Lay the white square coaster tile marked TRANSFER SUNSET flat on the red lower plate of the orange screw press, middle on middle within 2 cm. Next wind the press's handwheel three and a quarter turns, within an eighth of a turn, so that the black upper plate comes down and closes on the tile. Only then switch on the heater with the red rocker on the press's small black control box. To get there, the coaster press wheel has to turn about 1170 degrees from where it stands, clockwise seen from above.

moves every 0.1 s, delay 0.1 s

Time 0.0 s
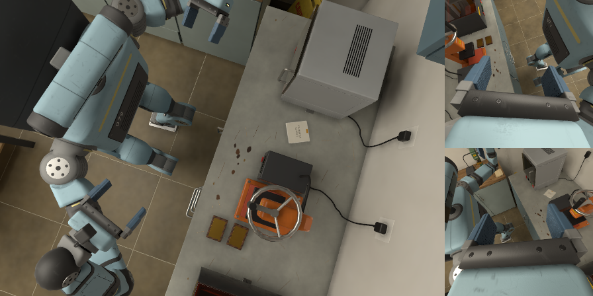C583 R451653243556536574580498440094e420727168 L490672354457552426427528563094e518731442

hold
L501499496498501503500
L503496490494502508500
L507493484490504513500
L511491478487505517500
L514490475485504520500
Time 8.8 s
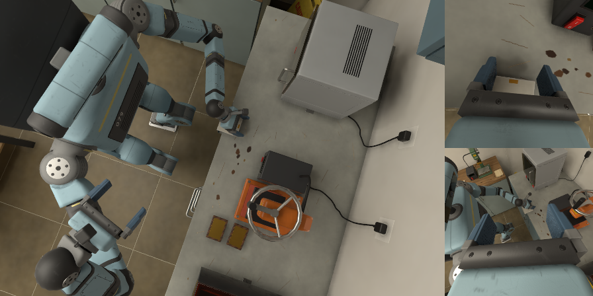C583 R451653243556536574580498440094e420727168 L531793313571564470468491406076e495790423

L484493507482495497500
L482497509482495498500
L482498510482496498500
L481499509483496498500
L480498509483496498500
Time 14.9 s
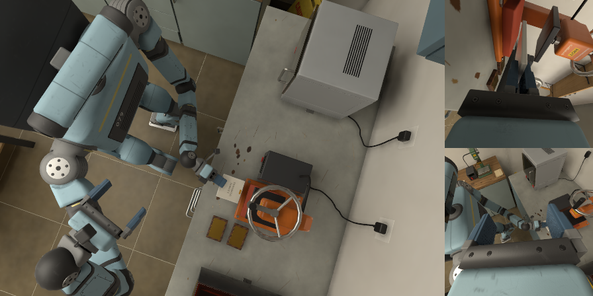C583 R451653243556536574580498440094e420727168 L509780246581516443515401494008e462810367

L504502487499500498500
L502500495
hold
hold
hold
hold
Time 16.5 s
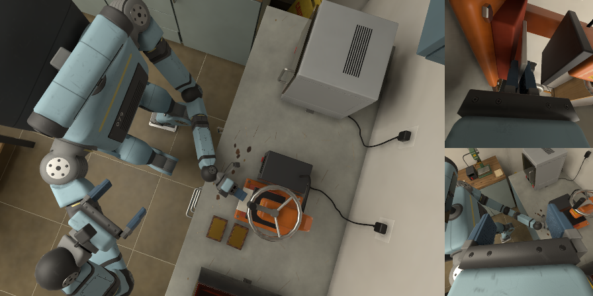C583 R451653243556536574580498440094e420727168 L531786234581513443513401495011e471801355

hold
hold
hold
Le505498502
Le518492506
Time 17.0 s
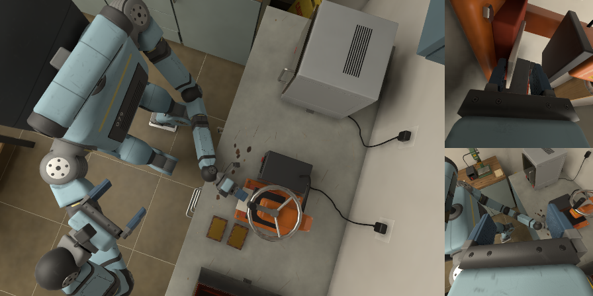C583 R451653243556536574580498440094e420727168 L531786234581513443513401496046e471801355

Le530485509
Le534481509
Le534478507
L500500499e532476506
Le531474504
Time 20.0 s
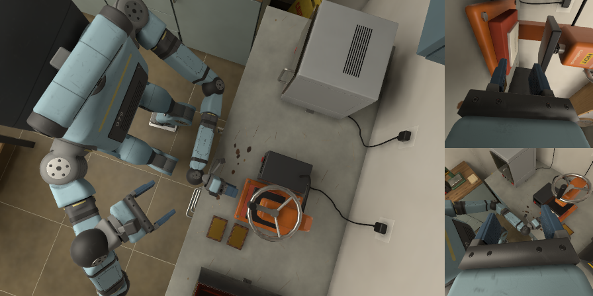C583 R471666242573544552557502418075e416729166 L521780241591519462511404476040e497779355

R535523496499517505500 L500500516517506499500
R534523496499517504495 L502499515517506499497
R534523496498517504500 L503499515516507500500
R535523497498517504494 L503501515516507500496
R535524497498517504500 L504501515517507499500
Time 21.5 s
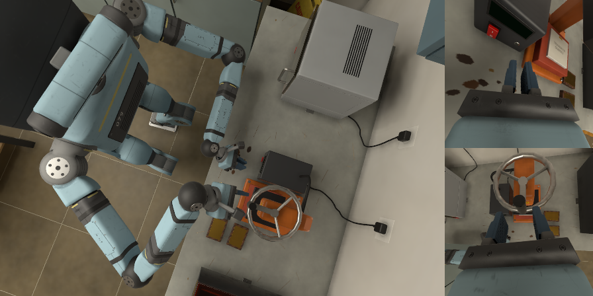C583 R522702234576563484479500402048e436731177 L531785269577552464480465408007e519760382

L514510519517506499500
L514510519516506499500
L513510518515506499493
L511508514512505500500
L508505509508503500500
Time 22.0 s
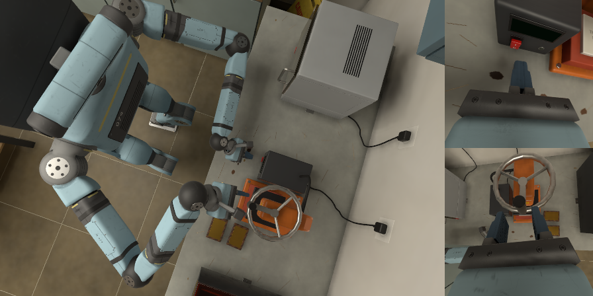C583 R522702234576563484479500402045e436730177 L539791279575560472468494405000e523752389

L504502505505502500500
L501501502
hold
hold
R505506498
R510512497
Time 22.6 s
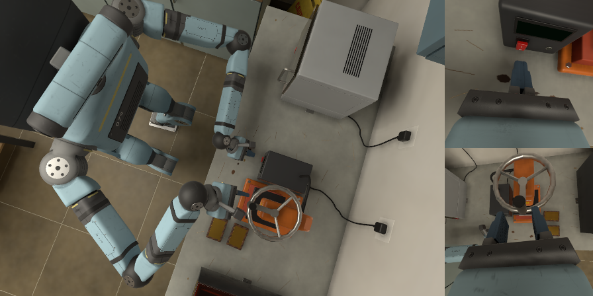C583 R522702234576563484479500402045e436730177 L540791281574562473466500406000e524750391

R514516496
R515516496
R513514496
R510512497500500500476
R507508498
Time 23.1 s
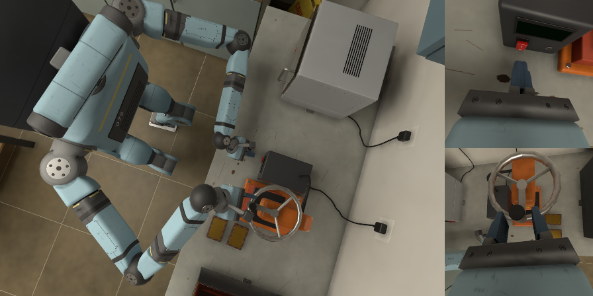C583 R529710232576563484479500402045e436734178 L540791281574562473466500406000e524750390

hold
R501501500
hold
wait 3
R505501508500500500496
R510501517
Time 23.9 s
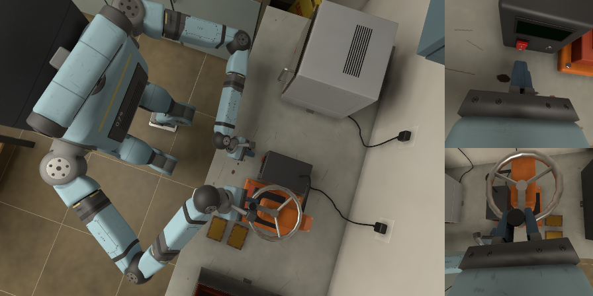C583 R531712232576563484479500402024e436735178 L540791281574562473466500406000e524750391

R520501526500500500500
R530501531500500500506 L501501501
R542501526
R551501518
R555501505
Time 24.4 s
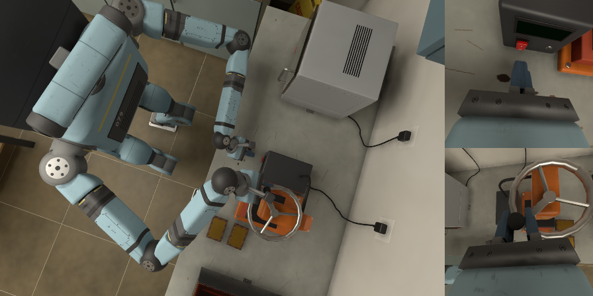C583 R546712245576563483478500402024e449734188 L540791281574562473466500406000e524750390

R555501494
R552501479
R546501469
R536501460
R525501455
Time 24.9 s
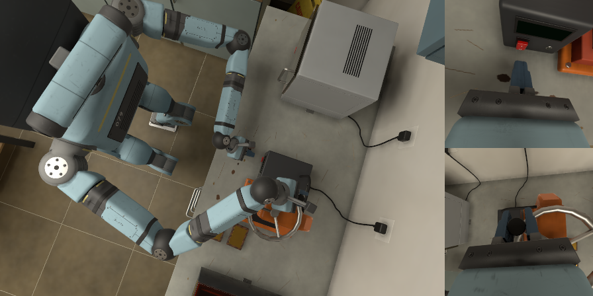C583 R572712235576563483478500402023e460729199 L540791281574562473466500406000e524750391

R512501450
R498501448
R482501449
R467501454
R456500465
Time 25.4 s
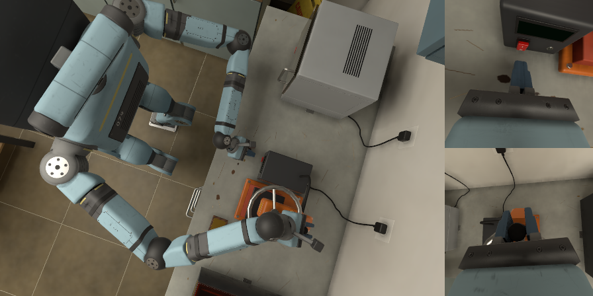C583 R572712211576563483478500402024e453728192 L541792281574562473466500406000e524750391

R449500477
R446500492
R443499503
R446499517
R452499528
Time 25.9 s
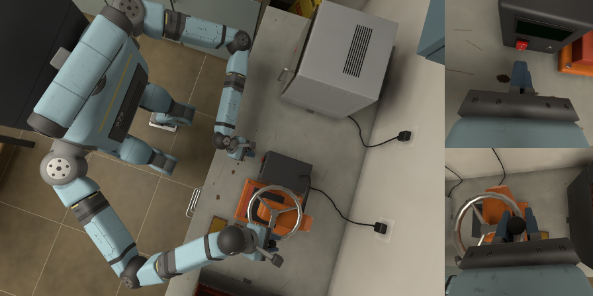C583 R544712205576563483478500403024e433733176 L540792280574562473466500406000e524750391

R461499538
R471499544
R484499549
R498499552
R513499551
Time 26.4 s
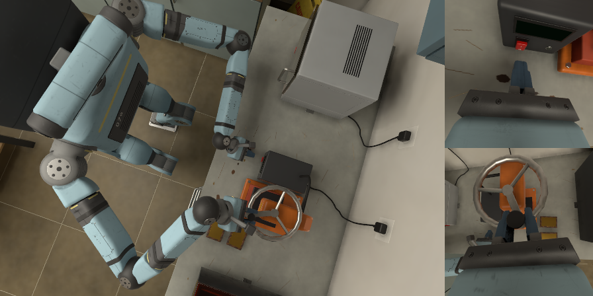C583 R530712226576563482477500403024e431735175 L540791280574562473466500406000e524750391

R528499547
R539499537
R547499527
R553500513
R555500501
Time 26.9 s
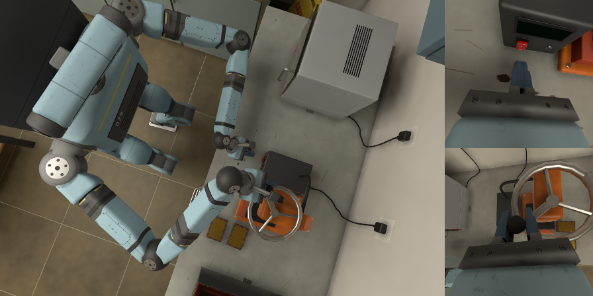C583 R549712245576563483478500402024e451732190 L540791281574562473466500406000e524750391

R553500486
R549500475
R539500464
R531500457
R518500451
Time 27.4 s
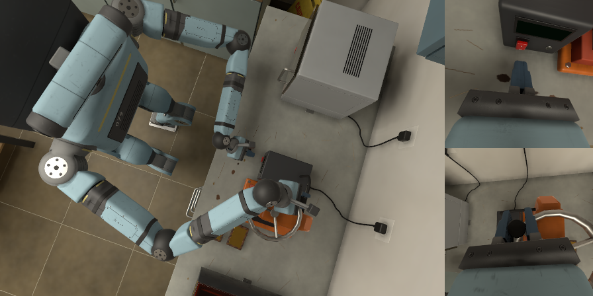C583 R573712233576563483478500402024e460728199 L540791281574562473466500406000e524750391

R504500448
R489501447
R474500451
R461500460
R453499470
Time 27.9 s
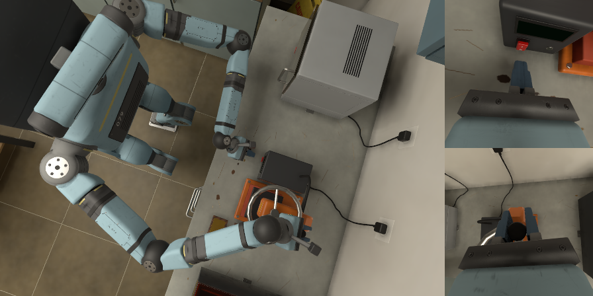C583 R570712209576563483478500402024e452728190 L540792281574562473466500406000e524750391

R447499484
R444499496
R445499510
R448499522
R457499534
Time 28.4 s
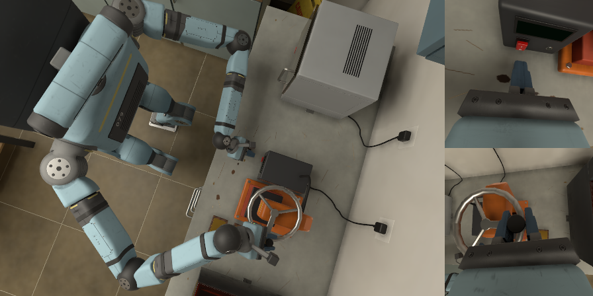C583 R542712206576563483478500403024e431733174 L540792280574562473466500406000e524750391

R466499541
R478499545
R489499545
R499499537
R504499527
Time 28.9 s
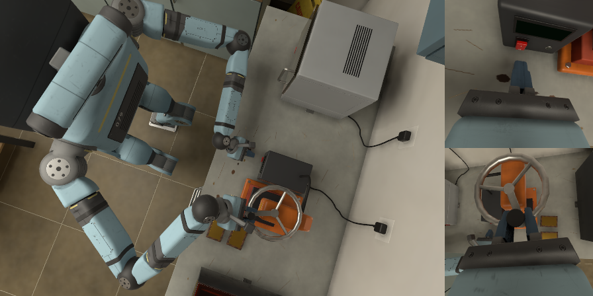C583 R530712226576563482477500403024e431734175 L540791280574562473466500406000e524750391

R504499516
hold
hold
hold
R504499510
R509499519
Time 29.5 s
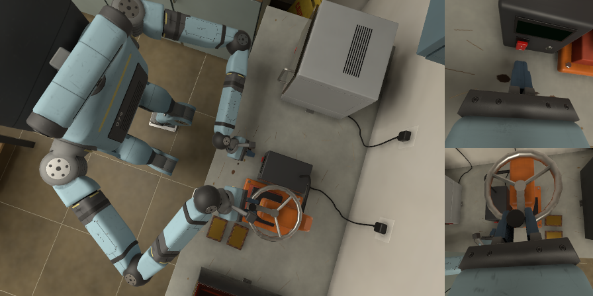C583 R531712231576563483478500402024e436734177 L540791281574562473466500406000e524750391

R519499527
R528500530
R540500527
R548500519
R552500507
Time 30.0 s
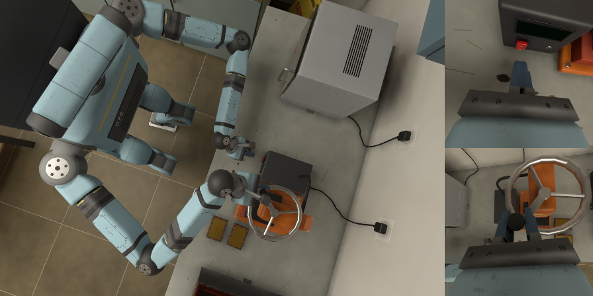C583 R543712243576563483478500402024e449732187 L540791281574562473466500406000e524750391

R554500496
R551500483
R546500472
R536500462
R526500456
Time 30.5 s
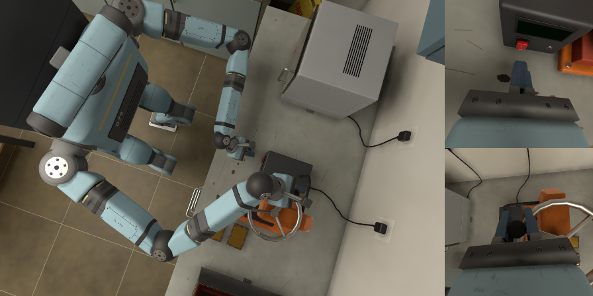C583 R570712239576563483478500402024e459728198 L540791281574562473466500406000e524750391

R514500450
R500500448
R485501449
R472500453
R461500462
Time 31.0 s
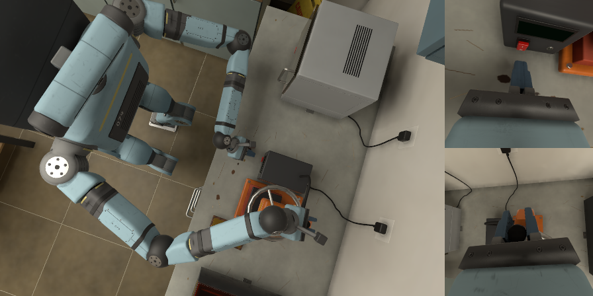C583 R575712215576563483478500402023e454727192 L541792281574562473466500406000e524750391

R453499473
R448499486
R445499498
R446499511
R450499522
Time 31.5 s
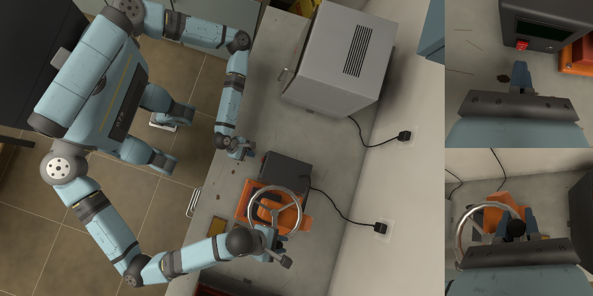C583 R550712203576563483478500402024e434732176 L540792280574562473466500406000e523750391

R457499532
R466499539
R477499546
R489499550
R504499551
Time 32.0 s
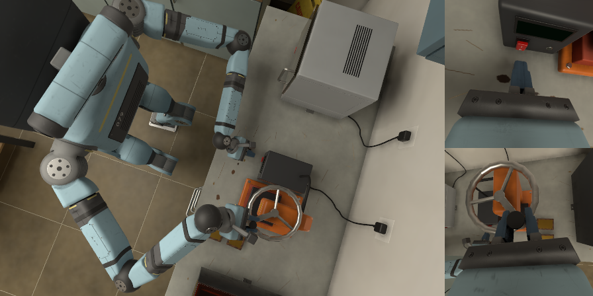C583 R530712220576563482477500403024e429734173 L540792280574562473466500406000e524750391

R519499550
R532499542
R542500533
R549500521
R553500510
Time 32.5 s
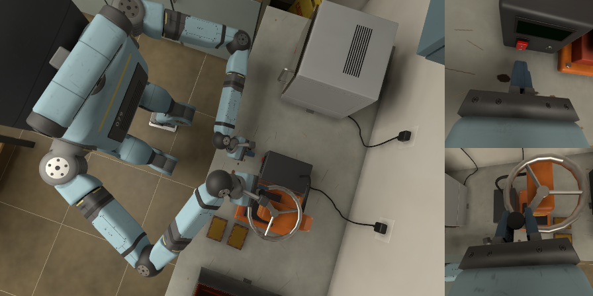C583 R541712243576563482477500403023e448732186 L540791281574562473466500406000e524750391

R550501498
R544501490
R534501486
R523501487
R512501492
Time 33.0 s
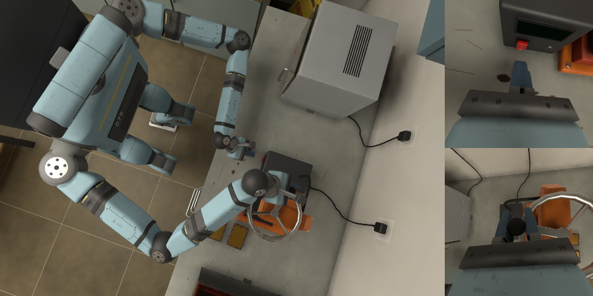C583 R565712242576563483478500402024e458728197 L540791281574562473466500406000e524750391

hold
hold
hold
R502501499500500500522 L508507497
L515513494
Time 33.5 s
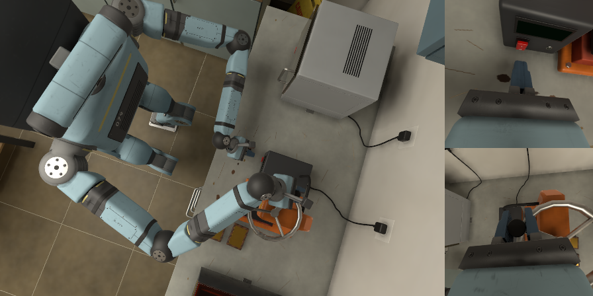C583 R568712240576563483478500402024e459728198 L541792280574562473466500406000e524750391

L517513493
L517508493
L513503495
L509500497
L506500498
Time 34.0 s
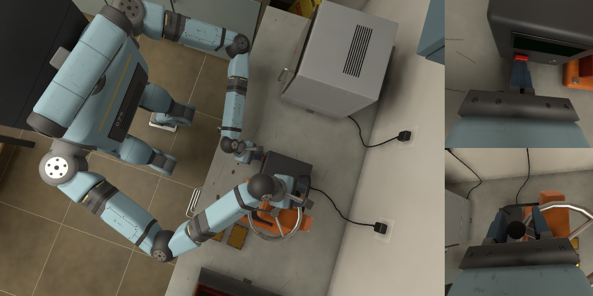C583 R568712240576563483478500402046e459728198 L549796277574562473466500406000e523752388

hold
hold
R501501499
hold
R501501499
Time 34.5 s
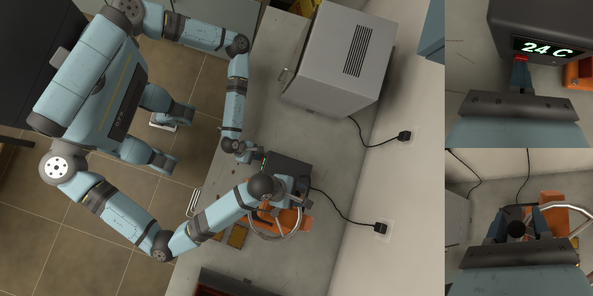C583 R568712240576563483478500402046e459728198 L549796277574562473466500406000e523751387

hold
hold
R494495501 L493497503500500500510
R484487503500500500504 L482492506500500500524
R473477505 L470483510
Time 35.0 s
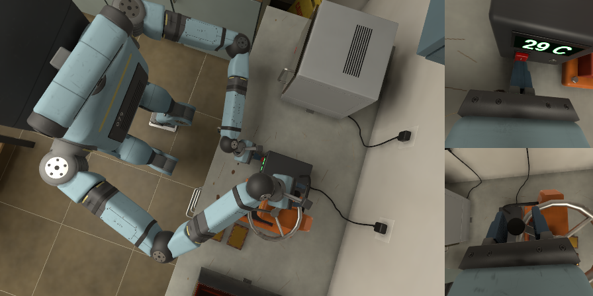C583 R566711240576563483478500402046e458728197 L547796278574562473466500406008e523751388

R465471507500500500517 L464473512500500500534e504490507
R463469507 L464466512
R464470507500500501518 L467463511500500500536
R464470506 L470461510
R465471507500500500508 L471462510501500500520
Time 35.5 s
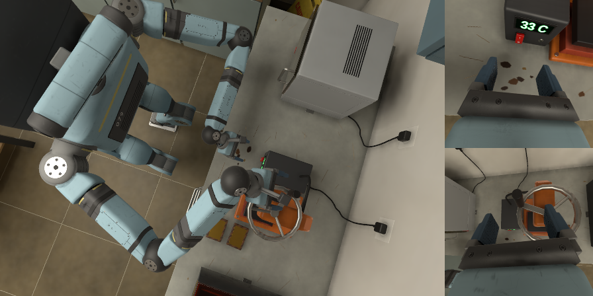C583 R547695244576563483478500402086e455722192 L529779284574561473466499406081e525746392

R472476505 L476469508
R481484503 L483479505
R491492502 L493489502
hold
L500500500
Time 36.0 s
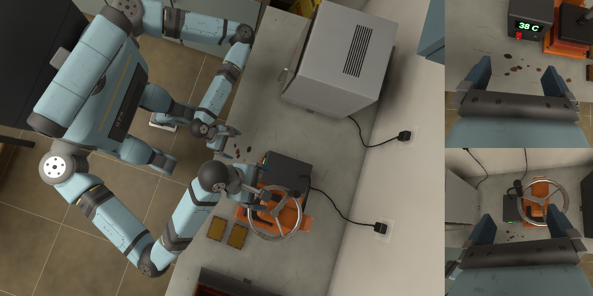C583 R536685247576563483478500402094e453716190 L519766288574562473466500406094e526741391

hold
hold
hold
R500500500
hold
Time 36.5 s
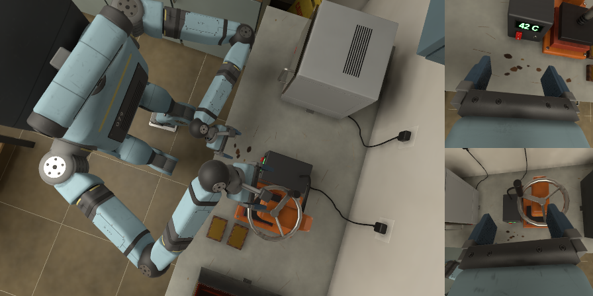C583 R536685247576563483478500402094e453716190 L519766288574562473466500406094e526741391

hold
hold
hold
hold
hold
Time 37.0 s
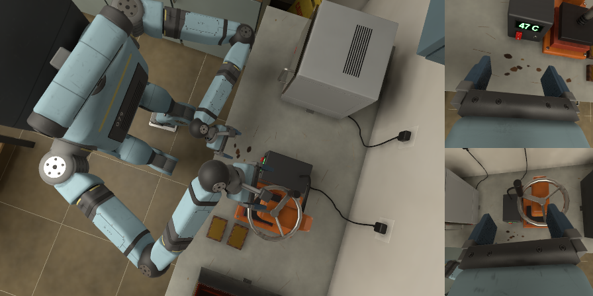C583 R536685247576563483478500402094e453716190 L519766288574562473466500406094e526741391

hold
hold
hold
hold
hold
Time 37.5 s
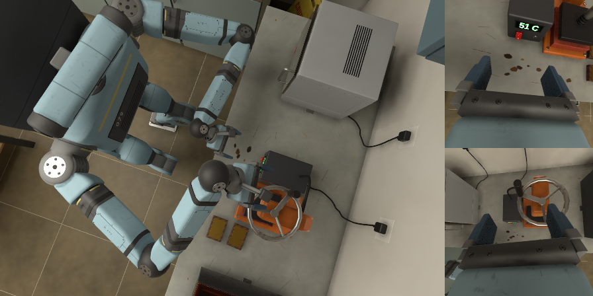C583 R536685247576563483478500402094e453716190 L519766288574562473466500406094e526741391

hold
hold
hold
hold
hold
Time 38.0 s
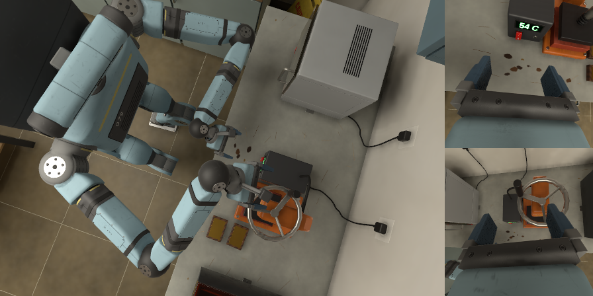C583 R536685247576563483478500402094e453716190 L519766288574562473466500406094e526741391

done
